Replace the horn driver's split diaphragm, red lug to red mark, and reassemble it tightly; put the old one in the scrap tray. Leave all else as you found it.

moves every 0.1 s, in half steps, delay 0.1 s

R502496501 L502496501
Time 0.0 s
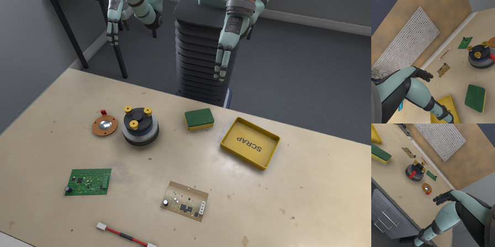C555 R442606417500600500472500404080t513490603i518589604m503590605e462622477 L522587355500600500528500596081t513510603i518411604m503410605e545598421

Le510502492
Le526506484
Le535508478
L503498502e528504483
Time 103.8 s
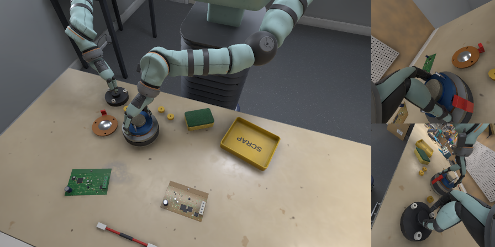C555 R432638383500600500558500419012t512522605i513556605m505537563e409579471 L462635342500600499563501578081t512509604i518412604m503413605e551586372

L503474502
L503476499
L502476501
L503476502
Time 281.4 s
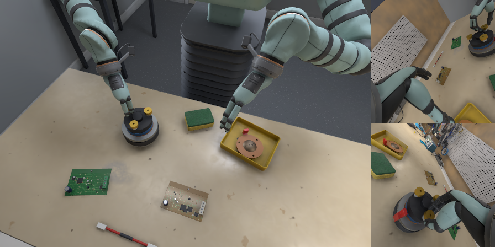C555 R455624348500600500540500408018t510524604i517555605m504555605e410558430 L531601326500600499563501577081t513516600i518405601m503405602e613584361

R502496501501582503500
R500496500499566502500t506518494m500492497
R497496501497528501500
hold
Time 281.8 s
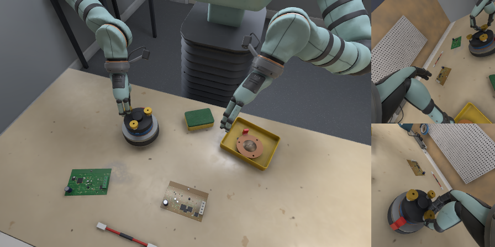C555 R455624348500600500500500400017t510525604i518554605m504555606e411562429 L531601326500600499563501577081t513516600i518405601m503405602e613584361

R499496502
Rt505516495i499491497m500493497
Rt502507498i500496499m500497499
Rt500499500i500501500m500501500
Rt500499500
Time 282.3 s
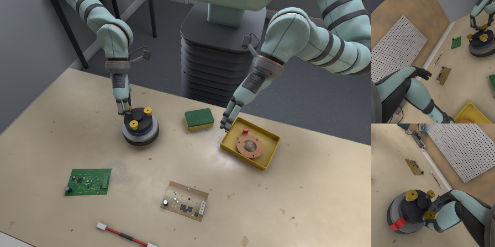C555 R455624348500600500499500400018t510524604i518554605m504555606e412562429 L531601326500600499563501577081t513516600i518405601m503405602e613584361

Rt500499500i500502500m500502500
Rt500498500i500502500m500503500
Rt500496500i500504500m500505500
Rt501490500i499511500m500510500
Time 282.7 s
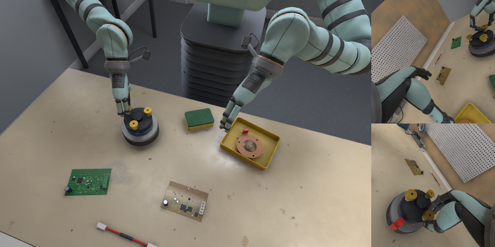C555 R455624348500600500499500400023t510521604i518557605m504558606e412562429 L530601326500600499563501577081t513516600i518405601m503405602e613584361

Rt502490500m500509500
hold
hold
hold
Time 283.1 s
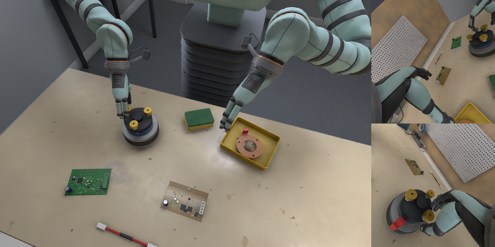C555 R455624348500600500499500400042t512512604i517567605m504567606e412562429 L530601326500600499563501577081t513516600i518405601m503405602e613584361

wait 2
R501496503
R501480503
R501462503
R488454514
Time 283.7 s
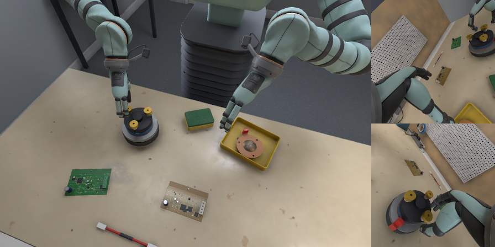C555 R455621348500600500499500400044t512511604i517568605m504567606e411561429 L530601326500600499563501577081t513516600i518405601m503405602e613584361

R470456530500502500500
R449466550
R432476565500502500500
R426482570500504500500
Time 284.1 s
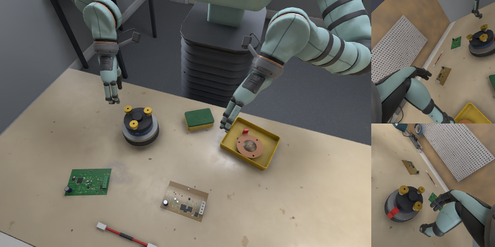C555 R446613356500600500498500400044t512511604i517568605m504567606e407554438 L531601326500600499563501577081t513516600i518405601m503405602e613584361

R425484572
R425484572
R426484570502504501500
R430484568
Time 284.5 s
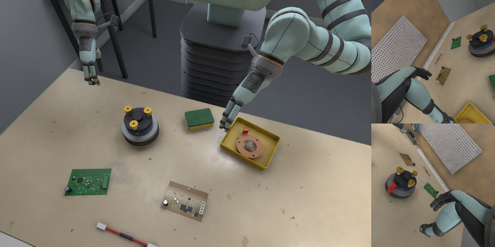C555 R429610371500600499496499400044t512511604i517568605m504567606e403544457 L530601326500600499563501577081t513516600i518405601m503405602e613584361

R431484567
R445488552500502500500
R464492536
R482494519
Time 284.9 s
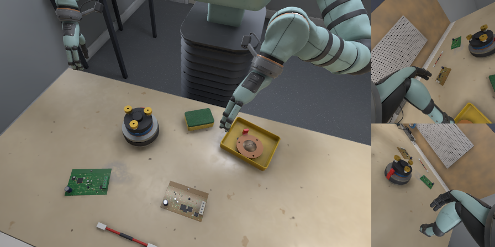C555 R416608384500600499494499400044t512511604i517568605m504567606e405533472 L530601326500600499563501577081t513516600i518405601m503405602e613584361

hold
hold
hold
hold
hold
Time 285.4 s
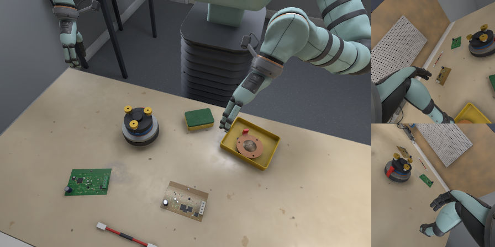C555 R414608385500600500494500400044t512511604i517568605m504567606e406531474 L530601326500600499563501577081t513516600i518405601m503405602e613584361

hold
R504496501
hold
hold
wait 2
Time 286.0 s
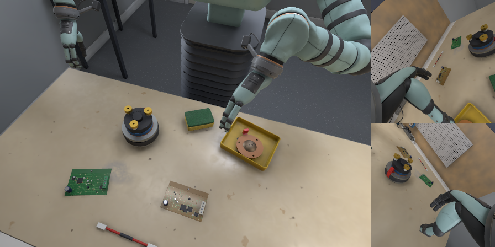C555 R414608385500600500494500400044t512511604i517568605m504567606e406531474 L530601326500600499563501577081t513516600i518405601m503405602e613584361

hold
hold
hold
hold
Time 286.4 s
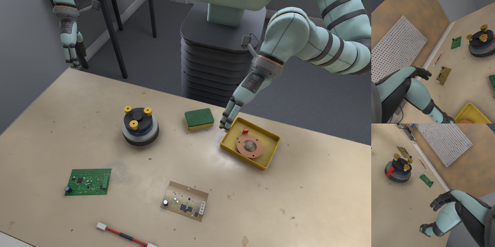C555 R414608385500600500494500400044t512511604i517568605m504567606e406531474 L530601326500600499563501577081t513516600i518405601m503405602e613584361

hold
